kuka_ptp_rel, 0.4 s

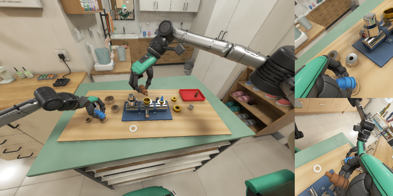R joints 104 40 -88 88 127 -77 -59, 475 -68 1079, 1 0 -100, -26 97 0, 24, tips 15 27 124, 23 65 125, 6 66 125, -10 43 56, -22 42 51. L joints 66 64 -69 117 64 -55 36, 487 152 932, -6 -16 -99, -93 37 0, 23, tips 15 -29 124, 23 -66 125, 7 -67 125, -11 -43 56, -22 -42 51. Torso joints 271. Base. Head -11 36. Camera 128 -17 1332, 73 -16 -67, -19 -98 2

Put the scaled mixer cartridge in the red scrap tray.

R: PTP_REL {A1 2.03, A2 13.64, A3 -3.18, A4 3.47, A5 -5.01, A6 6.89, A7 12.11}
R: GRIP(9.2)
L: PTP_REL {A1 5.05, A2 -8.59, A3 -7.82, A4 4.79, A5 -21.99, A6 -18.34, A7 5.95}
L: GRIP(8.2)
L: SET_thumb({thumb_x -1.1, thumb_y 0.0, thumb_z -0.6})
